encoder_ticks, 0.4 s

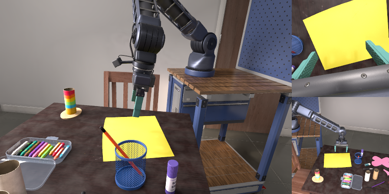R joints -17 56 52 92 -60 61 -85, 672 518 138, 15 -5 -99, -8 -100 4, 110. Camera 760 1106 390, -19 -92 -35, -98 19 4
1849,2680,2644,3092,1367,2745,1082,110

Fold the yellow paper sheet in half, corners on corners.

1907,2765,2650,3124,1369,2675,1016,110
